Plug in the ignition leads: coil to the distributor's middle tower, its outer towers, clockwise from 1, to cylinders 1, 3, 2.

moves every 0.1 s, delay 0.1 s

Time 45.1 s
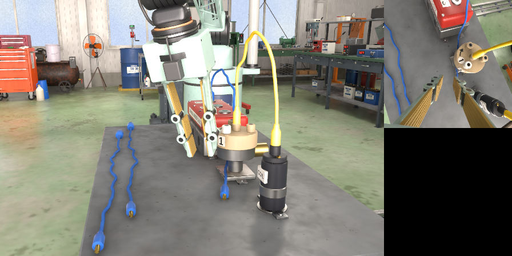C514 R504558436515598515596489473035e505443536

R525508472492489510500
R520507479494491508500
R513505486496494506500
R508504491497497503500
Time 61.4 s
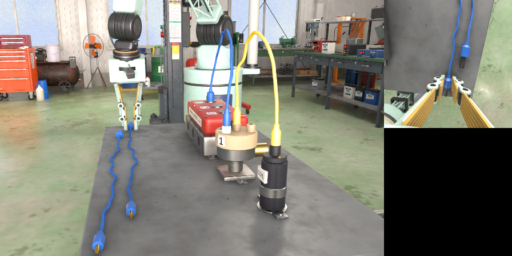C514 R442575563498598517401500485022e465382587

R500493499
R501485498
R505477495498498498500
R510475490496496495500
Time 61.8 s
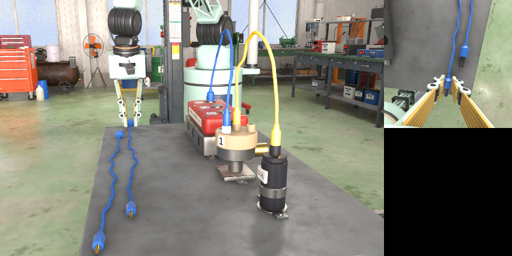C514 R442571563498599517401500484022e467380588

R515476486494495492500
R519479481493494490500
R520481479491492489500
R521482478490492488500
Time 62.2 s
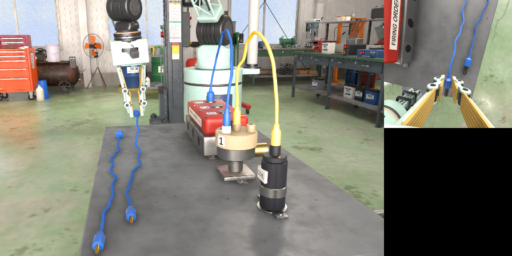C514 R449560556507599508404508475022e470372595

R522482478489493487500
R523481477488493487500
R525480476488492486500
R527481476487492485500
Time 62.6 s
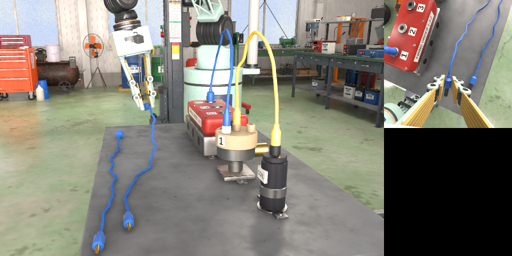C514 R461551545525597494411520460022e471367601

R527483476486493485500
R527483477486493486500
R527484478485493486500
R528485479485494486500
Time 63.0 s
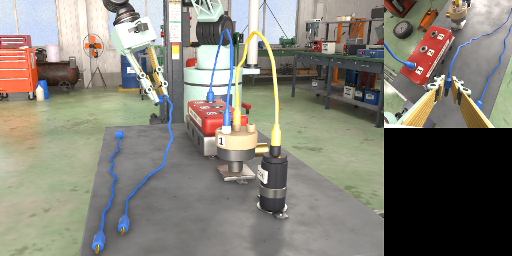C514 R471544536541590482419526447022e470367603

R527486479484494487500
R528487480484494487500
R528488481484494487500
R528489481483495487500
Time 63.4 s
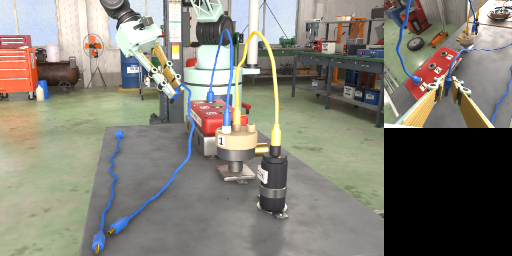C514 R484538527557576469430526434022e467369601

R528490481483495488500
R528491482483496488500
R528492483484496488500
R529493482484495488500
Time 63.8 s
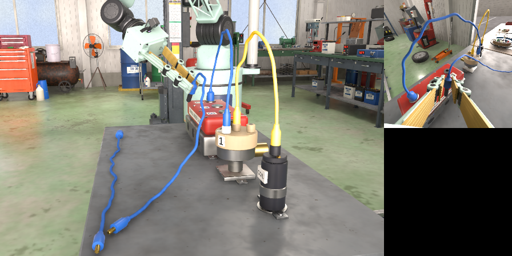C514 R498533518572555457439518422022e462378593

R529496483483495488500
R529498484483496488500
R525500486485497489500
R522503488487497490500
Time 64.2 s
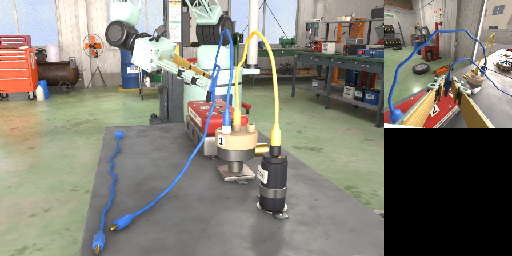C514 R509532512581536453447509416022e460387584

R518505490489497492500
R515507492491498494500
R510505496494499495500
R506504497496500497500
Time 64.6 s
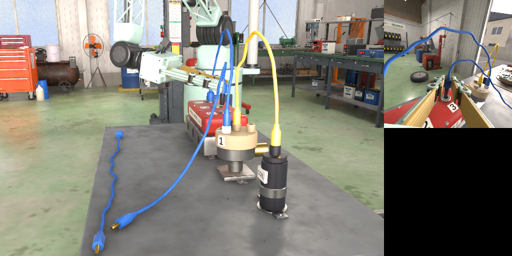C514 R517534508585521452451502413022e458400574

R503502499
R502501500499500500500
hold
hold
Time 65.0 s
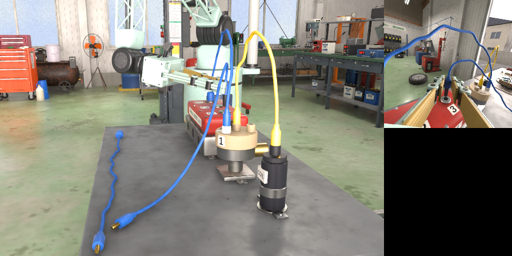C514 R518535508586518451451500413022e458404571

R500500500
R500501500
R500504499
R499507499499500500500
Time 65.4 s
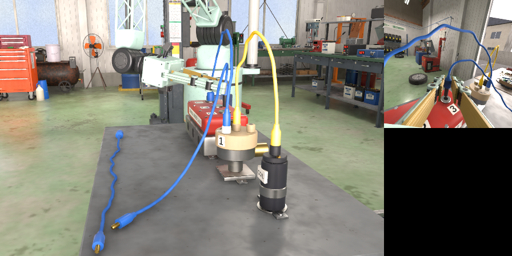C514 R518535508586518452451500413022e458405570

R499509500
R500509500
R500507500
R500505500
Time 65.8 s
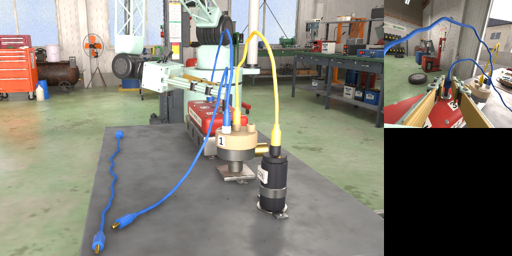C514 R518539508586517452451500413022e456408568

R500503500
hold
hold
R500504500500500501500
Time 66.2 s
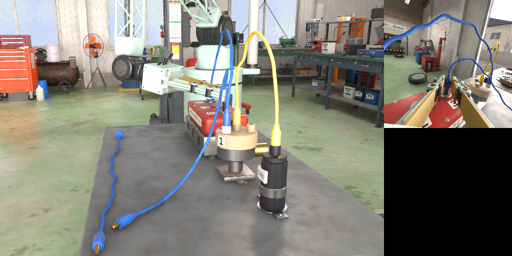C514 R518540508586518452451500413022e456409568

R500509500501500501500
R500511500501500502500
R500513500501500502500
R500514501
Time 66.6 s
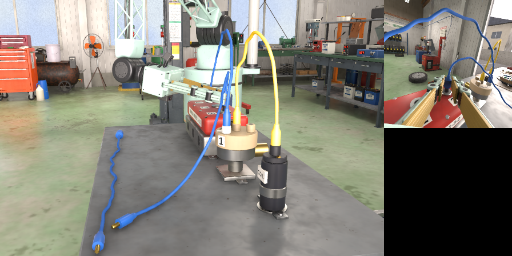C514 R518543508586519452451499413022e456411567

R500515500
R500519500502500503500
R500518500
R500516500
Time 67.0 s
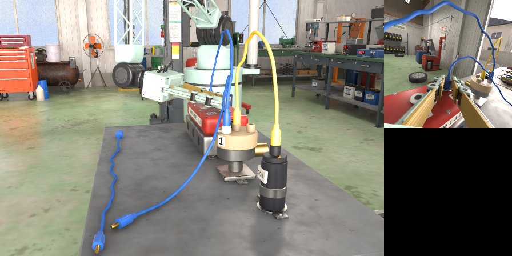C514 R518547508586518452451499413022e455415565

R500514500
hold
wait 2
R501508500502500503500
R500503500
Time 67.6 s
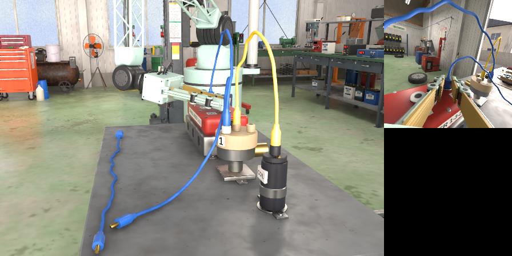C514 R518547508586517452451500413022e454416565

R500500500501500502500
R500499500501500501500
hold
hold
R500499500500500500513
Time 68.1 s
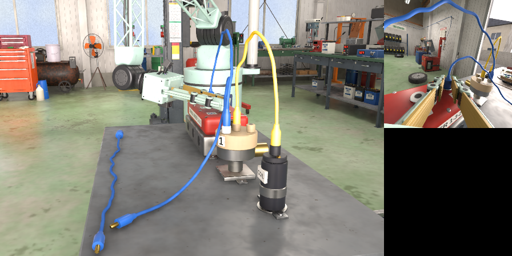C514 R518547508586517452451500413022e454416565

hold
hold
hold
R497500502
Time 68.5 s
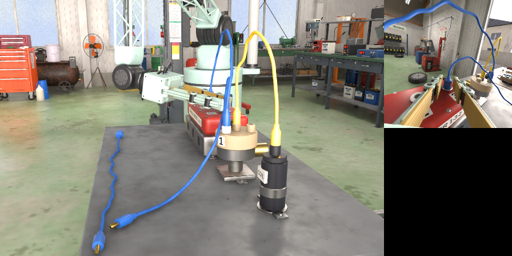C514 R518546508586517452451500413035e454415565

R493499505
R487497508
R481496510
R481496510
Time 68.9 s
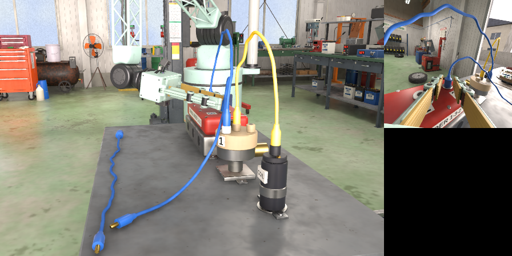C514 R514546510586517451451500413035e450414568

R486498508
R492499505
hold
hold
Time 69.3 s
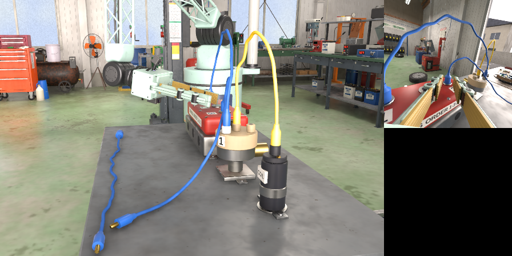C514 R508544513586517451451500413035e446414571

hold
hold
R498498494500498503500
R495495488499496506500
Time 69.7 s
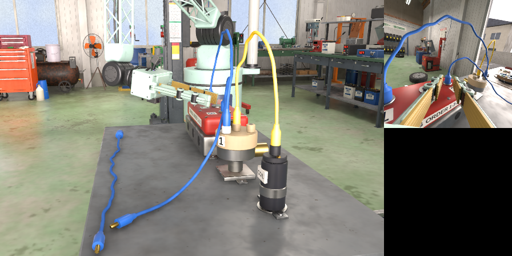C514 R508545513586517452451499413035e447413571

R491493480499494510500
R488493474498492514500
R487495469498491516500
R486498466497492517500
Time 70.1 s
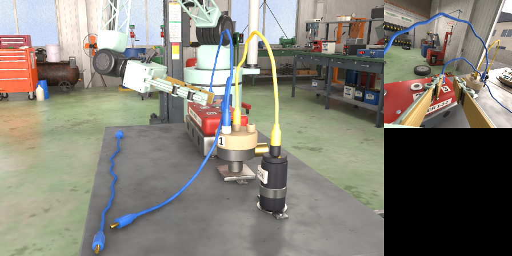C514 R504542503587530461463490408035e454405572

R485501464497492517500
R486503463497492517500
R486505463497493518500
R487506464496493518500
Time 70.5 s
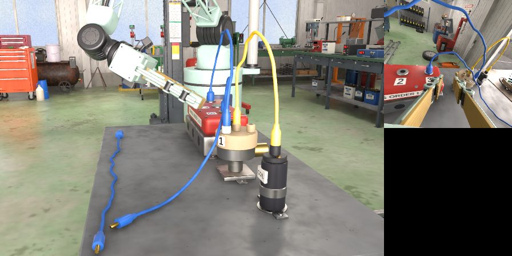C514 R498542490583548472479480404035e459403571

R487507464496493518500
R487509464496493518500
R488508464496493518500
R488509464496493517500
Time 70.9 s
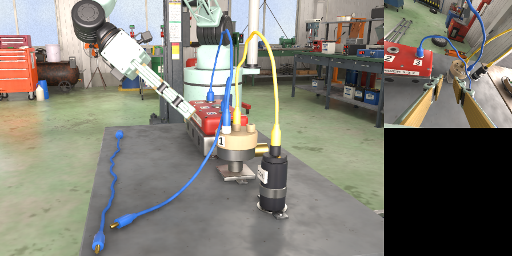C514 R492545474572566480498473404035e466405566

R488510463496492518500
R489510464495492518500
R489510464495493518500
R489510464495493518500
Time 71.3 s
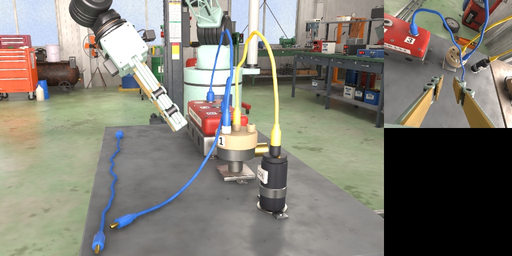C514 R486549456554583486522470407035e476412557

R489510463495492518500
R490510463496492518500
R491510462496492518500
R491510462495492519500
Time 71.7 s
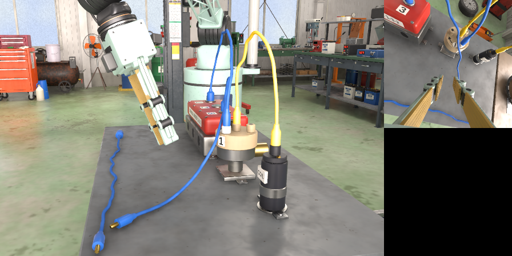C514 R481553440534593488541474413035e484421549

R491510462495492519500
R491510462495492518500
R492510462495492518500
R492510463495491519500
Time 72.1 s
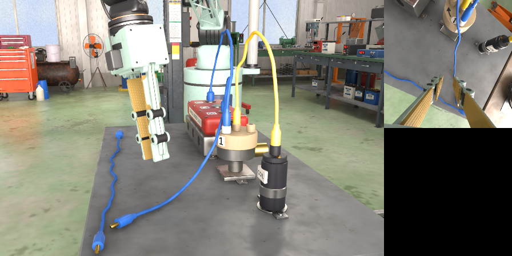C514 R476557423511598486558482421035e493433542

R492510463495491519500
R492510465495492517500
R493509470495494515500
R494507476495495513500
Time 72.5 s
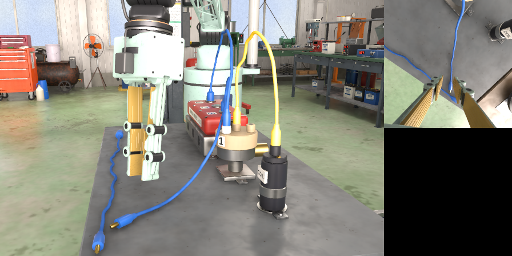C514 R473560408490598482571494430035e500447535

R497505483496496509500
R497504490498498506500
hold
R500502499
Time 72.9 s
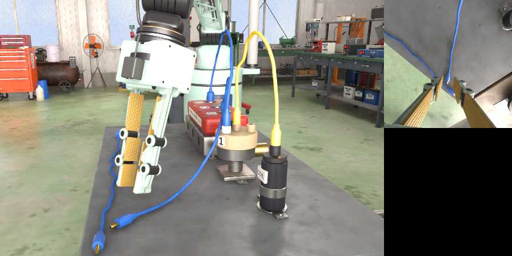C514 R471561401480595478575500433035e504452533

hold
hold
hold
hold
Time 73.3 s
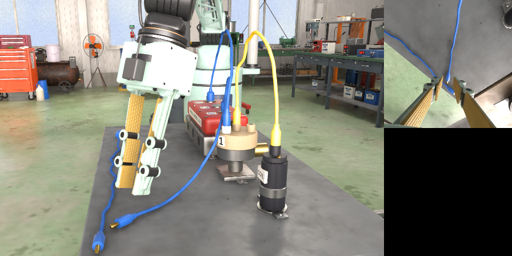C514 R471562401479595477575500433035e504452533

R499507498499499500500
R498515497
R496521496499499501500
R496521495499498501500
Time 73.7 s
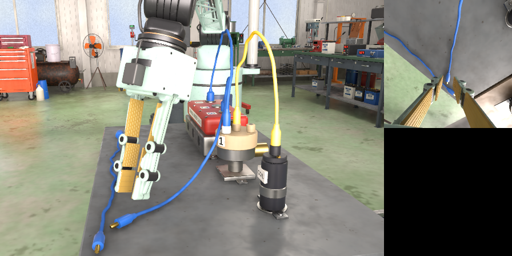C514 R471566400479595477575500434035e503455533

R496517495
R497515497
R498511497
R498507498
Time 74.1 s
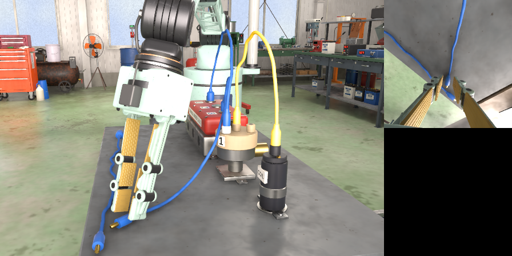C514 R469573398479595476576500435035e502462531

hold
R499501500
hold
R500501500500500500465
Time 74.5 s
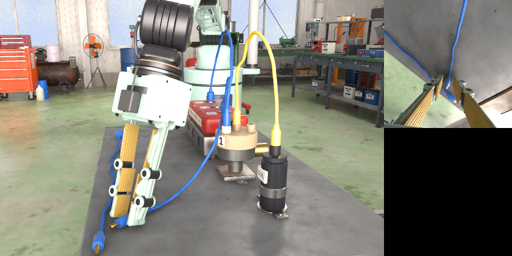C514 R469575398479595475576500435035e502463531

hold
hold
hold
hold
